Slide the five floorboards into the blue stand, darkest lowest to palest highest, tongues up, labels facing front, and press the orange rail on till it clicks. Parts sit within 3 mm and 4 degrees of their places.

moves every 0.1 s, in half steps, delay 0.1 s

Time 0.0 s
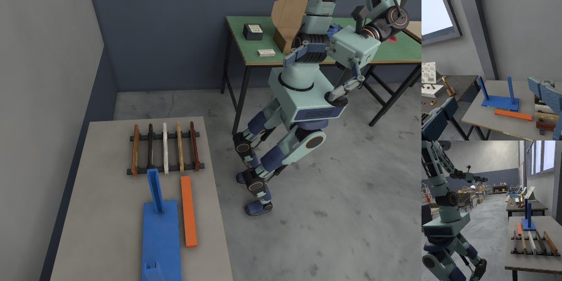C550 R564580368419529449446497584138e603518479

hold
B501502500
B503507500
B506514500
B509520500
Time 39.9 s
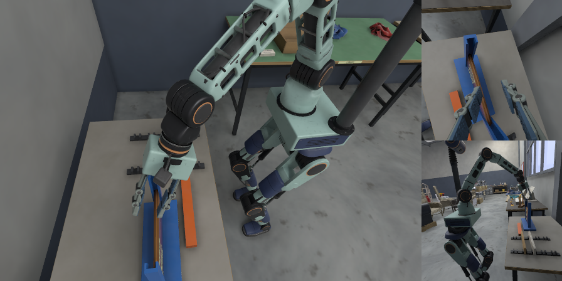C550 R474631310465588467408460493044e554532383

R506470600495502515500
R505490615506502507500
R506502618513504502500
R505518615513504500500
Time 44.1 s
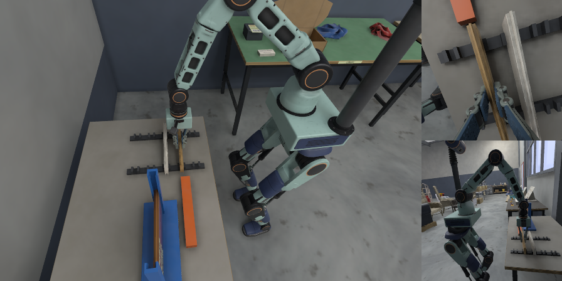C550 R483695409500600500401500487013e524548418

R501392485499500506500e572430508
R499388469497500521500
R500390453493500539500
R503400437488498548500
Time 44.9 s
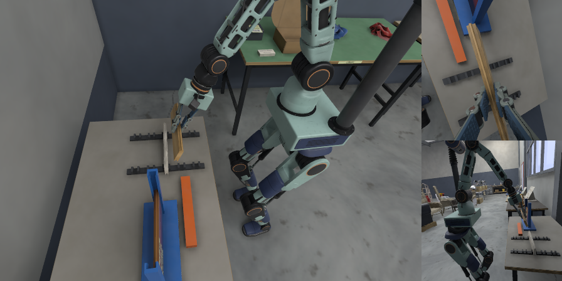C550 R483652391459590489410457489013e565520414

R496420412488496506500
R489426406489496499500
R484434404487496498500
R476444398487496500500
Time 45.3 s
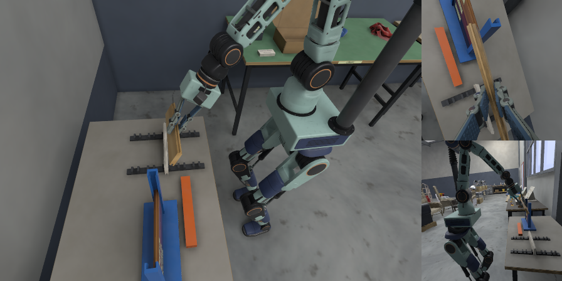C550 R483634372453586480413451492013e576517414

R468452394488496501500
R461462391488498503500
R457472395489498504500
R463482416491498505500
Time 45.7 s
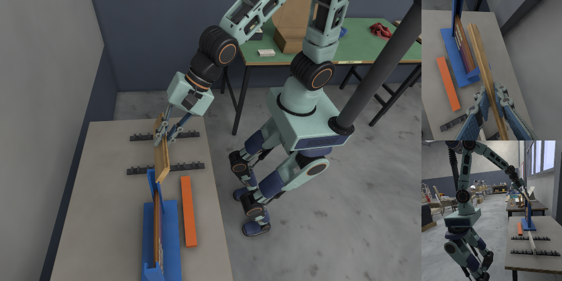C550 R476623349454584472413450494013e572518409

R472488438492498503500
R486494469
hold
R500498500499500502500
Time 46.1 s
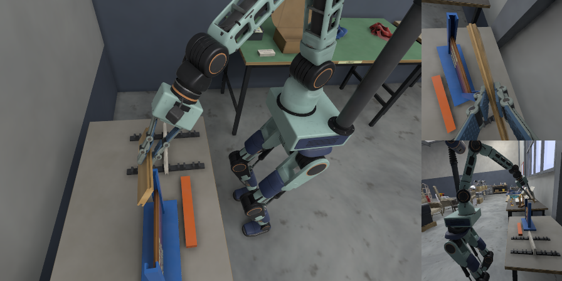C550 R470620334453582468414449496013e565521404

R501498503499500502500
hold
R500500496
R502502477505500494500e483506490
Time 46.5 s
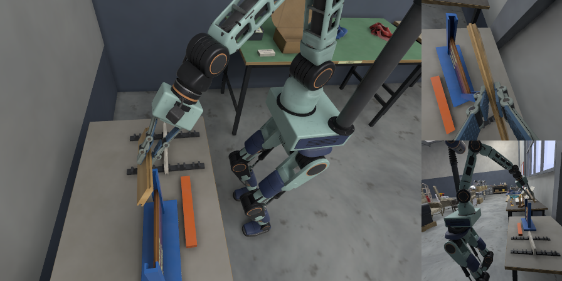C550 R470620335452581467414448496013e565521404

R507504457511500485500
R507504448518502475500
R510504443524500467500
R508506442529500463500
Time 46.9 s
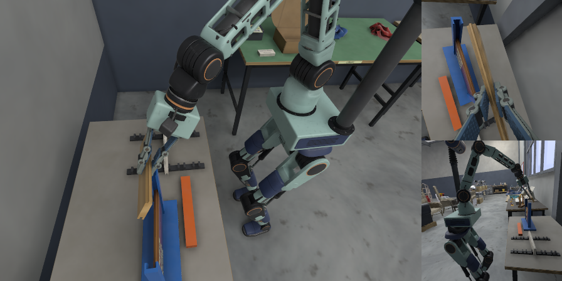C550 R472621327461589474409458493013e559524398

R509506444529500463500
R509504449526502468500
R507502457521502475500
R506508463517500477500
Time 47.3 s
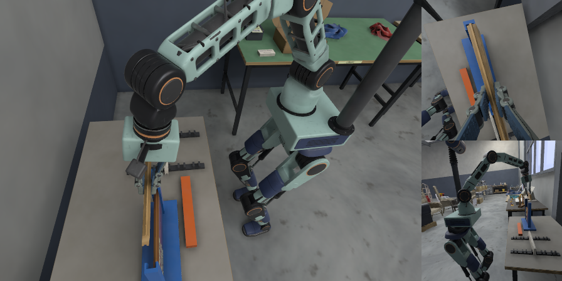C550 R474622315487599496402487487013e543541381

R505522471511500485500
R502532481505500494500
R502528492501500498500
R500520496
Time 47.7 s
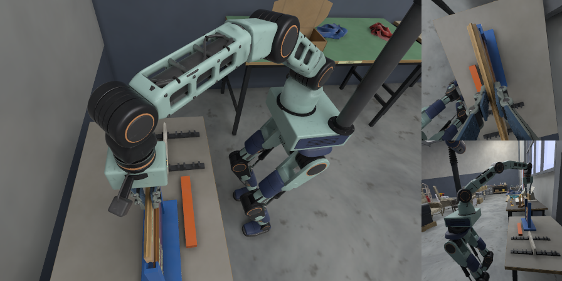C550 R475627308499600505401500487013e536557369

R499514497
R499510497
R501504494
R502502490
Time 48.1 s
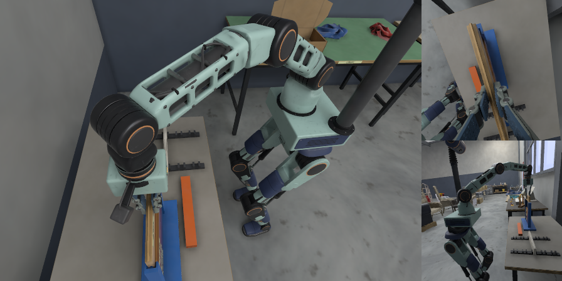C550 R475631308499600505401500487013e535558368

R501502494498500499500
R498506499494500499500
R499508502
R501512503494500499500
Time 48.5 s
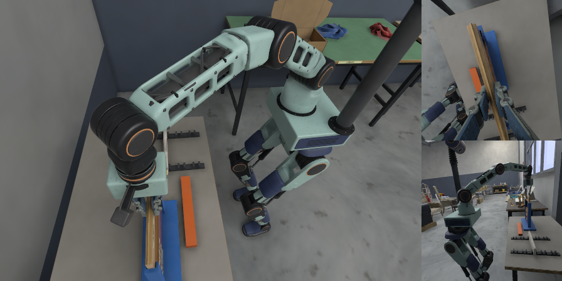C550 R475632307500600503401500487013e535558369

R501522503
R498534504496500498500
R499560502
R499578502
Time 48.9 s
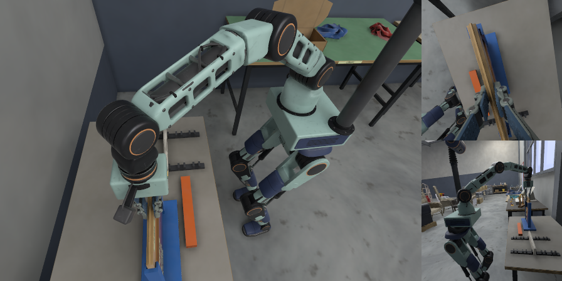C550 R475637307501600500401500486013e535557371

R499582502
R500570500
R500546500
R500524500
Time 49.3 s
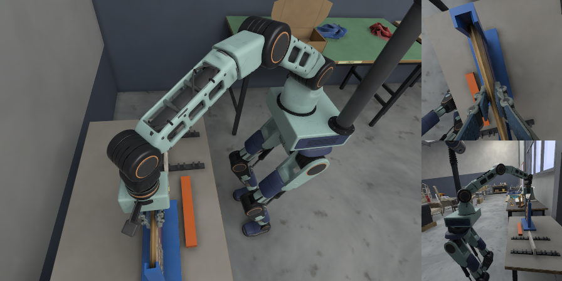C550 R475653307501600500401501486013e533561370

hold
hold
R500504500500500500517
hold
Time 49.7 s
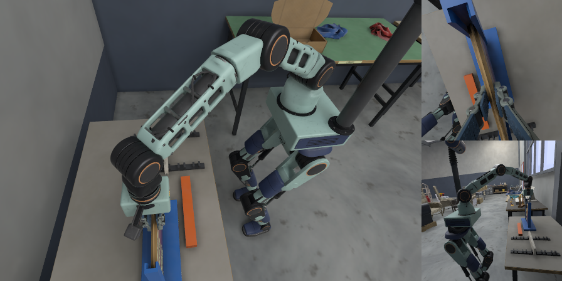C550 R475656307501600500401500486013e532561369

hold
hold
hold
hold
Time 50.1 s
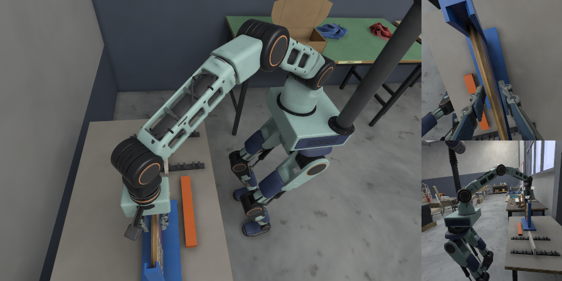C550 R475657307500600500401500486030e532562369

R500468500500500500514
R500432500499500502500
R500402500489500510500e524434538
R501396503476500517500
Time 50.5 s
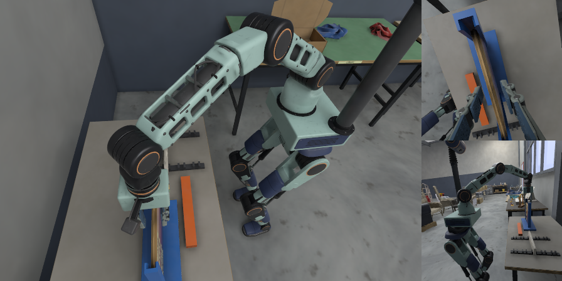C550 R475647307499600498401499486044e534559370

R499400517466500526500
R501418536461500530500
R502448556463500531500
R503470572468500531500
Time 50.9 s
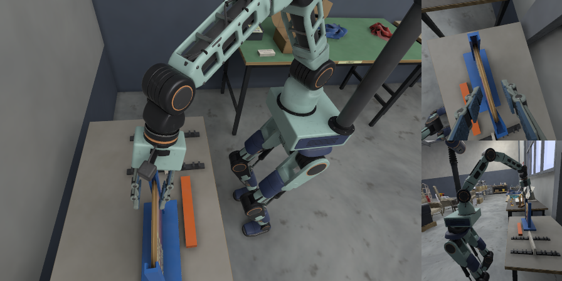C550 R475627312479594472404475490044e546535388

R506488589476502526500
R507496605485502522500
R506508614498502514500
R504524617508504506500
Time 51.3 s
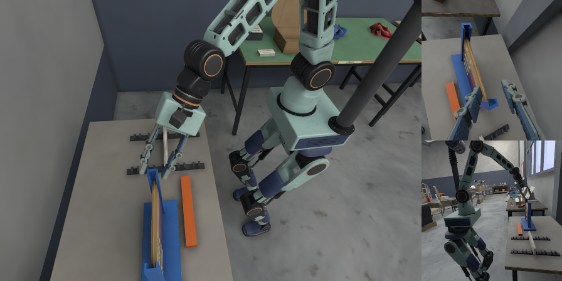C550 R476625333461582459410456496044e560522407

R504544613513504502500
R503558606513504502500
R502572598513504502500
R502580594513502502500
